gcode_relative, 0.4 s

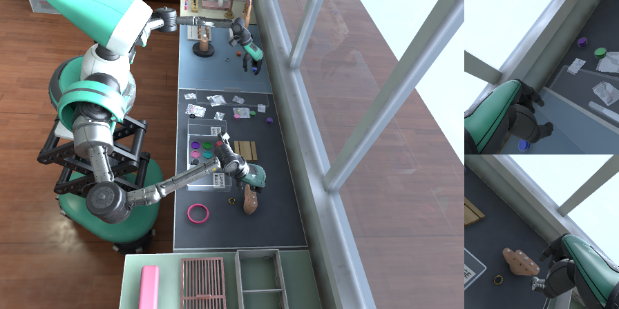R 582 -337 926, 0 1 -100, 97 26 0, 20, tips 15 22 124, 15 71 125, 6 43 74, -10 40 66, -22 39 60. L 630 375 849, 1 -1 -100, -92 39 -1, 21, tips 15 -22 124, 16 -72 126, 6 -43 74, -10 -41 65, -21 -39 60. Base. Camera 401 -926 1827, 11 62 -78, 99 0 14

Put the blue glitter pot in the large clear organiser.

T1 G91 G1 X0.0 Y0.0 Z0.0 A0.0 B0.0 C0.0 S20.2
T2 G91 G1 X29.1 Y87.4 Z-11.0 A0.4 B0.3 C2.4 S20.0
